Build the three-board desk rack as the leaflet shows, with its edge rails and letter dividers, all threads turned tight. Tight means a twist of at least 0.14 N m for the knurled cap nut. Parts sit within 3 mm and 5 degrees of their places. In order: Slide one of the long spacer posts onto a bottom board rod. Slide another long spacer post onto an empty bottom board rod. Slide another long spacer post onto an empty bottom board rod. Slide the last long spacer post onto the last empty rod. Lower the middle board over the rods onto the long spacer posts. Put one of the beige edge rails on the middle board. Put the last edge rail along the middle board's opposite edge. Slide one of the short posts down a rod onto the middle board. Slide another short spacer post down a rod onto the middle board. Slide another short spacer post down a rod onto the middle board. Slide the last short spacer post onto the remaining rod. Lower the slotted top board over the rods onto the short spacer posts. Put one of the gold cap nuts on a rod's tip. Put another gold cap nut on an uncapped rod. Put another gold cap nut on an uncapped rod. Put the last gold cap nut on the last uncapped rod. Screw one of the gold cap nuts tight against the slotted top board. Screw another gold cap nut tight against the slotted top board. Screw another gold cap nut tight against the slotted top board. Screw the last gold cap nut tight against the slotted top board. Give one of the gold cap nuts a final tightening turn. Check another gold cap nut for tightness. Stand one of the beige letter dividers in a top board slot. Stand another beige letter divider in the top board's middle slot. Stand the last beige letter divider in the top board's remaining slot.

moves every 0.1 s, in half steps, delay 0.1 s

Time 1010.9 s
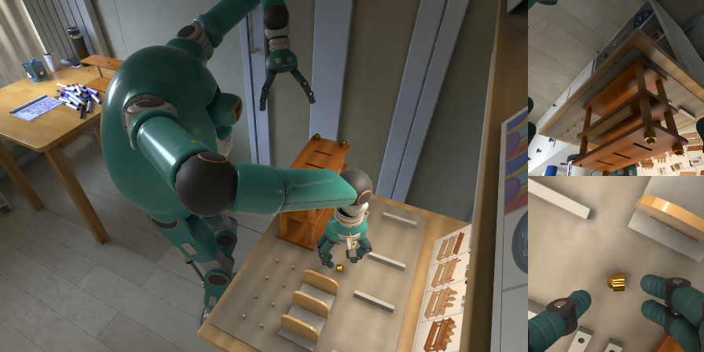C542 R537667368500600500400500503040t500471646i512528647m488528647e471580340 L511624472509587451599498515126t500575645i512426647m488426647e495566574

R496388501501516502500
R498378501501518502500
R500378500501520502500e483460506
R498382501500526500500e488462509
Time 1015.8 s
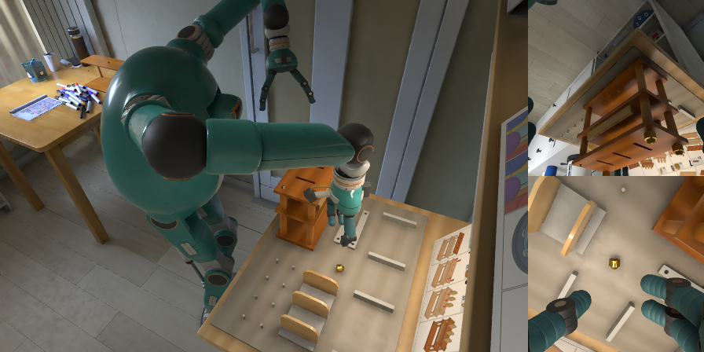C542 R534648368500600500475500597040t500471646i512528647m488528647e467568342 L511624472509587451599498515126t500575645i512426647m488426647e496566574

R506548500499424498500e517512504
R506548500499424498500
R504548500499424498500
R504552500497424499500
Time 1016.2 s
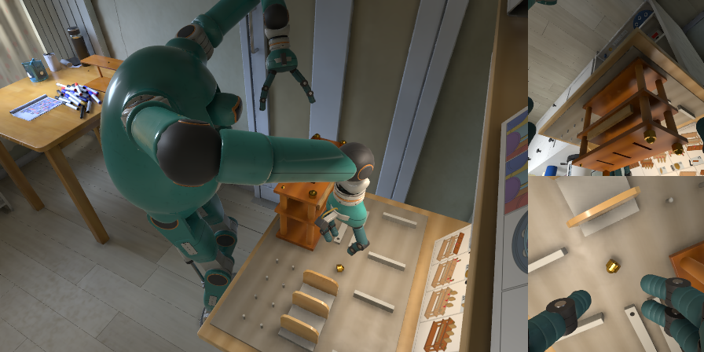C542 R535658368500600500427500568040t500471646i512528647m488528647e471571343 L511624472510587451599497515126t500575645i512426647m488426647e495566574

R506548500499424498500
R506544500499426498500
R504542499499434498500
R504534500499444498500
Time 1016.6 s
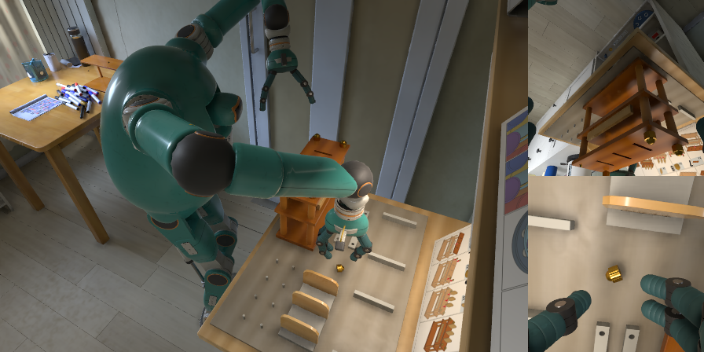C542 R536668368500600500402500519040t500471646i512528647m488528647e474577343 L511624472509587451599498515126t500575645i512426647m488426647e495566574

R502520499500466500500
R500506500
R500500500
hold
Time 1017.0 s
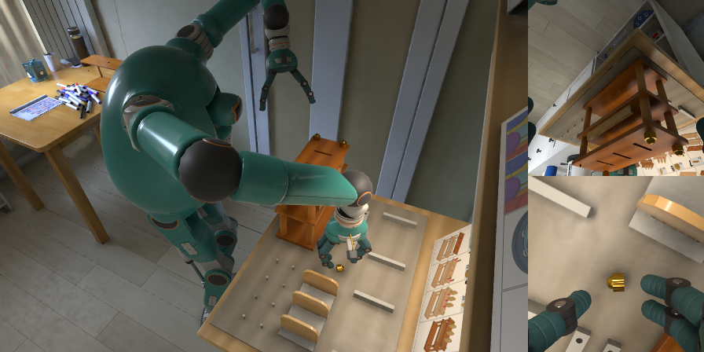C542 R536672368500600500400500499040t500471646i512528647m488528647e475578343 L511624472509587451599498515126t500575645i512426647m488426647e495566574

R502500499
R519502499
R536506499e529504519
R532516500
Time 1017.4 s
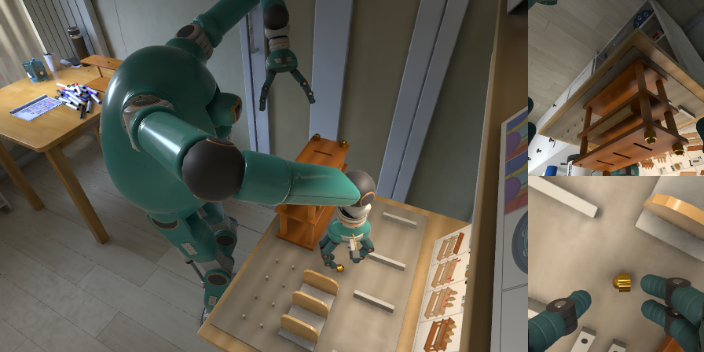C542 R540673368500600501400500499040t500471646i512528647m488528647e478579345 L511624472509587451599498515126t500575645i512426647m488426647e495566574

R517522500497500499500
R504520499
R501510497
R500508500
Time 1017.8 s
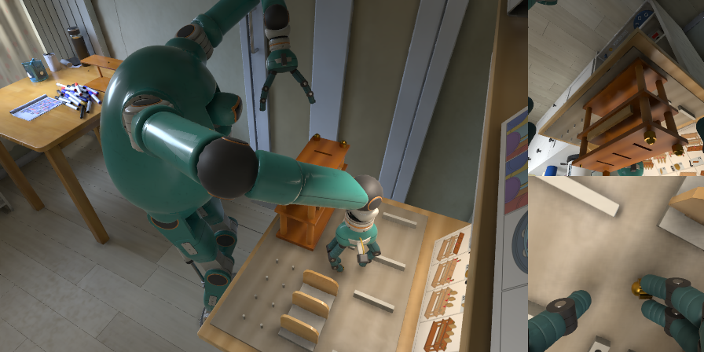C542 R542676368500600500400500499040t500471646i512528647m488528647e481580346 L511624472509587451599498515126t500575645i512426647m488426647e495566574

R500510500
hold
hold
R497506499m500499500
R495504498
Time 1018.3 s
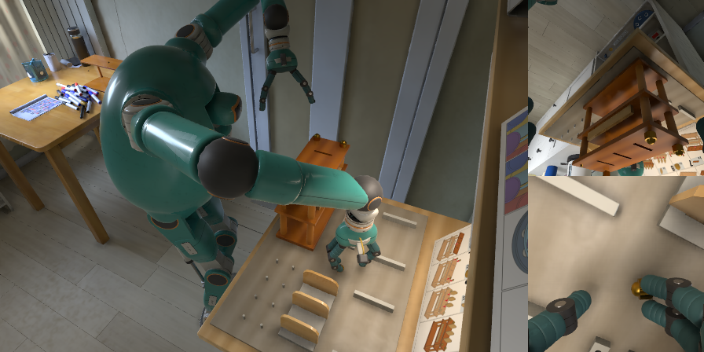C542 R542676368500600500400500499040t500471646i512528646m488528647e481581346 L511624472509587451599498515126t500575645i512426647m488426647e495566574

R491502499i500501500
R489502500
R489502498m500501500
R490502497i500503501
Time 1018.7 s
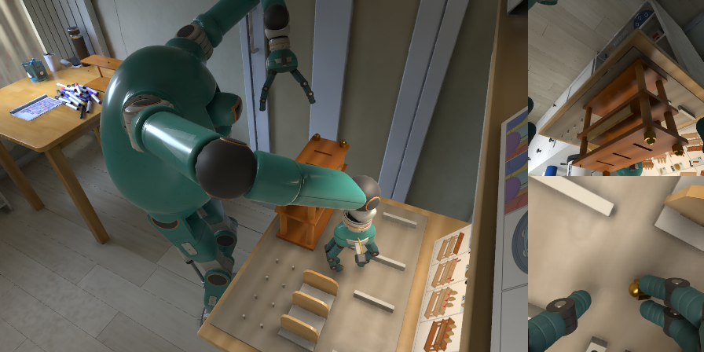C542 R541676368500600500400500499039t500471646i512527646m488527646e479580345 L511624472509587451599498515126t500575645i512426647m488426647e495566574

R491504499m500501500
R492502501i500501501
R492500501i500499500
R494496500
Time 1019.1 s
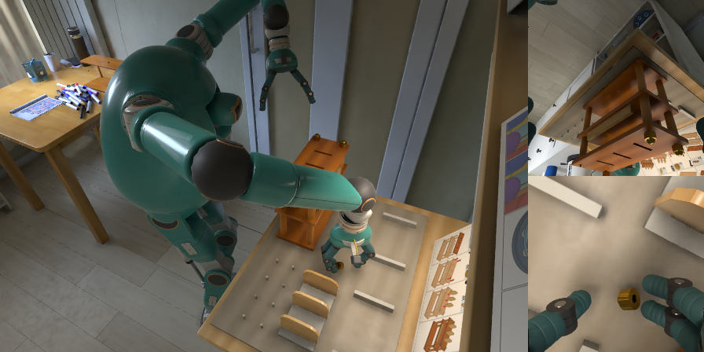C542 R539677368500600499400500499041t500471646i512529647m488528646e478580345 L511624472509587451599498515126t500575645i512426647m488426647e495566574

R496490500
R496484500
R496480501
R496482501
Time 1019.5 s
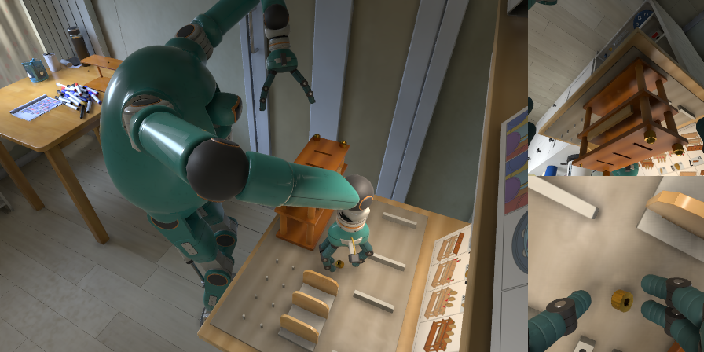C542 R538674368500600499400500499040t500471646i512528647m488528646e476579344 L511624472509587451599498515126t500575645i512426647m488426647e495566574

R498488501
hold
hold
hold
